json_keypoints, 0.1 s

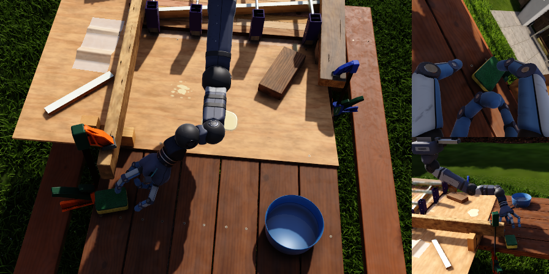R 619 -211 64, 41 -61 -68, -88 -45 -13, 92, tips 0 -55 146, 51 0 147, 0 53 146, 21 0 94. Base. Camera 1250 32 1381, -54 -3 -84, -9 100 2
{"arm": {"points": [569.9, -138.0, 145.6, 668.7, -185.7, 71.5, 570.2, -236.3, 56.9], "thumb": [0.0, -54.8, 146.4], "index": [51.3, 0.0, 146.6], "middle": [0.0, 52.9, 146.5], "ring": [20.7, 0.0, 94.3]}, "base": [0.0, 0.0, 0.000]}

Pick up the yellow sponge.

{"arm": {"points": [575.8, -157.0, 125.5, 670.9, -210.1, 50.1, 569.3, -254.5, 36.1], "thumb": [0.0, -54.9, 146.4], "index": [51.4, 0.0, 146.6], "middle": [0.0, 53.0, 146.2], "ring": [20.7, 0.0, 94.7]}, "base": [-0.3, 0.0, 0.000]}
